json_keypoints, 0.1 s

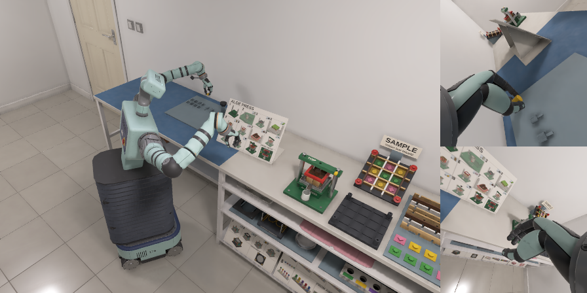R 459 -400 312, -1 0 -100, 100 8 -1, 17, tips 13 24 105, 20 54 105, 5 54 105. L 613 398 175, -2 -1 -100, -60 80 0, 5, tips 13 -26 104, 13 -50 105, 6 -37 53. Base. Camera -60 -1514 1240, 30 74 -61, 93 -36 3
{"right": {"points": [459.3, -399.5, 432.1, 440.0, -401.5, 312.2, 477.3, -398.6, 312.0], "thumb": [13.0, 24.2, 104.5], "index": [19.8, 54.3, 105.2], "middle": [5.4, 54.4, 105.1]}, "left": {"points": [614.6, 399.2, 294.6, 605.2, 408.1, 174.6, 620.2, 387.9, 174.6], "thumb": [13.1, -25.6, 104.2], "index": [13.2, -49.8, 104.9], "middle": [5.7, -36.9, 53.1]}, "base": [0.0, 0.0, 0.000]}

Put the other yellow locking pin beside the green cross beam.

{"right": {"points": [459.3, -399.5, 432.2, 439.9, -401.4, 312.3, 477.6, -398.5, 312.1], "thumb": [13.1, 24.0, 104.5]}, "left": {"points": [617.4, 378.8, 342.5, 609.1, 384.2, 222.5, 621.8, 368.8, 222.6], "thumb": [13.9, -33.1, 102.3], "index": [14.1, -43.2, 102.9], "middle": [5.6, -36.9, 53.0]}, "base": [0.0, 0.1, 0.000]}
